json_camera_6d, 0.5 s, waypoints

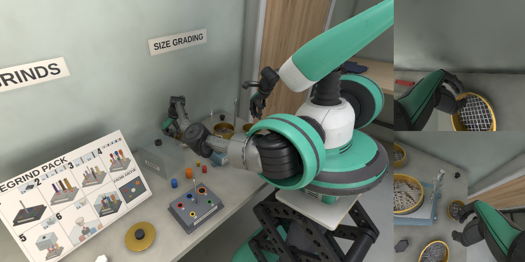R 296 -74 1042, 13 94 30, -19 -28 94, 25, tips 15 27 125, 24 67 125, 6 67 125, -10 40 66, -22 39 60. L -121 25 1168, 34 81 47, 91 -15 -38, 18, tips 15 -30 124, 23 -63 125, 6 -63 125, -10 -40 66, -22 -39 60. Base. Camera 712, -5 -82 -56
{"right": {"position": [0.296, -0.074, 1.042], "rotation": [-0.972, 0.184, -0.143, -0.191, -0.277, 0.942], "gripper": 0.025, "thumb": [0.015, 0.027, 0.125], "index": [0.024, 0.067, 0.125], "middle": [0.006, 0.067, 0.125], "ring": [-0.010, 0.040, 0.066], "little": [-0.022, 0.039, 0.060]}, "left": {"position": [-0.121, 0.025, 1.168], "rotation": [0.237, -0.560, 0.793, 0.911, -0.154, -0.382], "gripper": 0.018, "thumb": [0.015, -0.030, 0.124], "index": [0.023, -0.063, 0.125], "middle": [0.006, -0.063, 0.125], "ring": [-0.010, -0.040, 0.066], "little": [-0.022, -0.039, 0.060]}, "base": [0.000, 0.000, 0.000]}

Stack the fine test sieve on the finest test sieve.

{"right": {"position": [0.296, -0.075, 1.041], "rotation": [-0.973, 0.184, -0.143, -0.191, -0.278, 0.941], "gripper": 0.025, "thumb": [0.015, 0.027, 0.125], "index": [0.024, 0.067, 0.125], "middle": [0.006, 0.067, 0.125], "ring": [-0.010, 0.040, 0.066], "little": [-0.021, 0.039, 0.060]}, "left": {"position": [-0.120, 0.033, 1.173], "rotation": [0.238, -0.561, 0.793, 0.912, -0.152, -0.381], "gripper": 0.004, "thumb": [0.015, -0.036, 0.124], "index": [0.024, -0.054, 0.125], "middle": [0.006, -0.055, 0.125], "ring": [-0.010, -0.040, 0.066], "little": [-0.021, -0.039, 0.060]}, "base": [0.000, 0.000, 0.000]}
